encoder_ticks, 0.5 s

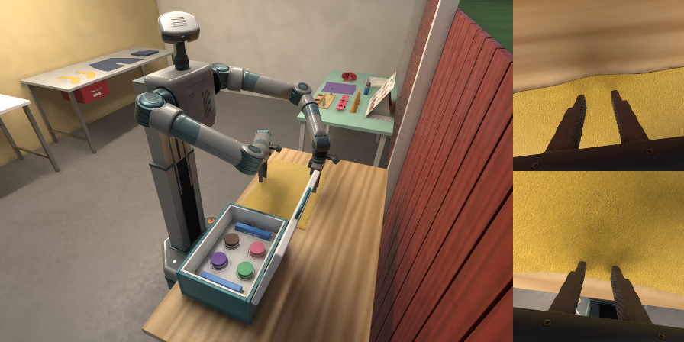R joints 68 -8 -108 99 -114 81 -72, 364 165 33, 0 -1 -100, 7 -100 1, 40. L joints 77 30 -104 82 -99 69 -121, 653 188 52, 0 0 -100, 7 -100 0, 40. Torso joints 817. Base. Camera 929 -965 974, -38 72 -58, 89 46 -1
2820,1958,822,3172,745,2966,1230,40,2926,2389,870,2986,920,2835,676,40,817,0,0,2048

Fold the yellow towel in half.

2803,1960,807,3153,726,2945,1219,30,2889,2370,863,2941,897,2798,663,32,817,0,0,2048
